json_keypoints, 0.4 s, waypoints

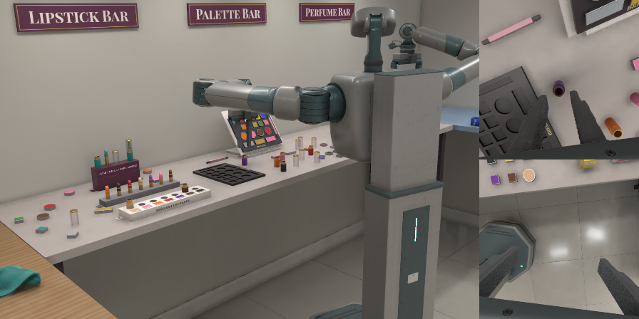R 381 -477 307, 0 0 -100, 0 -100 0, 128. L 650 208 96, 0 0 -100, 0 -100 0, 36. Base. Camera -1314 1193 622, 87 -42 -26, -45 -89 -3
{"right": {"points": [381.4, -476.7, 427.3, 381.2, -402.6, 307.4, 381.2, -550.6, 307.2]}, "left": {"points": [650.7, 208.1, 215.9, 650.4, 180.4, 95.8, 650.2, 236.6, 96.0]}, "base": [0.0, 0.0, 0.000]}

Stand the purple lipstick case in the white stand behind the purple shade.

{"right": {"points": [381.2, -476.4, 427.4, 381.1, -402.4, 307.4, 381.1, -550.4, 307.4]}, "left": {"points": [650.8, 209.5, 151.9, 650.4, 181.7, 31.9, 650.2, 238.0, 32.0]}, "base": [0.0, -0.1, 0.000]}
